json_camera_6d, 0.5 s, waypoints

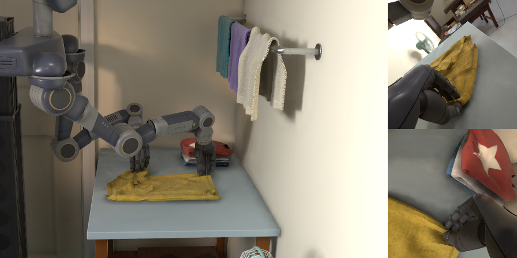R 27 165 1972, 3 100 2, 5 -2 100, 4, tips 15 36 125, 21 55 125, 4 56 126, -12 58 122, -28 60 109. L -224 148 1982, 2 100 2, -19 -1 98, 6, tips 15 -35 124, 21 -55 126, 4 -57 126, -13 -57 122, -28 -60 109. Base. Camera 740, 5 -96 -29
{"right": {"position": [0.027, 0.165, 1.972], "rotation": [-0.998, 0.025, 0.048, 0.048, -0.017, 0.999], "gripper": 0.004, "thumb": [0.015, 0.036, 0.125], "index": [0.021, 0.055, 0.125], "middle": [0.004, 0.056, 0.126], "ring": [-0.012, 0.058, 0.122], "little": [-0.028, 0.060, 0.109]}, "left": {"position": [-0.224, 0.148, 1.982], "rotation": [-0.982, 0.019, -0.188, -0.188, -0.013, 0.982], "gripper": 0.006, "thumb": [0.015, -0.035, 0.124], "index": [0.021, -0.055, 0.126], "middle": [0.004, -0.057, 0.126], "ring": [-0.013, -0.057, 0.122], "little": [-0.028, -0.060, 0.109]}, "base": [0.000, 0.000, 0.000]}

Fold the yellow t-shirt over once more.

{"right": {"position": [0.027, 0.168, 1.968], "rotation": [-0.999, 0.026, 0.041, 0.043, 0.080, 0.996], "gripper": 0.000, "thumb": [0.015, 0.046, 0.124], "index": [0.021, 0.046, 0.124], "middle": [0.004, 0.047, 0.125], "ring": [-0.012, 0.048, 0.122], "little": [-0.028, 0.052, 0.109]}, "left": {"position": [-0.223, 0.154, 1.978], "rotation": [-0.982, 0.014, -0.191, -0.189, 0.073, 0.979], "gripper": 0.000, "thumb": [0.015, -0.034, 0.124], "index": [0.021, -0.050, 0.125], "middle": [0.004, -0.048, 0.126], "ring": [-0.013, -0.048, 0.122], "little": [-0.027, -0.050, 0.109]}, "base": [0.000, 0.000, 0.000]}
